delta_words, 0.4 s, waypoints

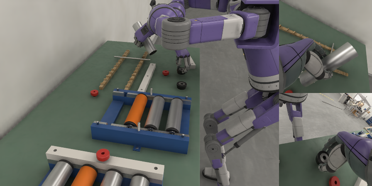R 220 501 1095, 0 100 -2, 42 -2 -91, 40, tips 15 19 124, 24 74 125, 6 74 125, -10 42 57. L 29 378 1199, 15 60 79, 87 -46 18, 42, tips 15 -18 125, 21 -75 125, 4 -75 125, -13 -75 121. Base. Camera 1345, 0 51 86, 100 -1 0

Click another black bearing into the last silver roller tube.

R left 35 up 90 away 68 tipnear 2 ccw 16 tipleft 2 close 14t501520496i499490498m500490497r500499500 L right 36 down 8 away 52 tipaway 19 cw 20 tipleft 6 close 15t501476495i500514497m500507498r500503500 B500500500
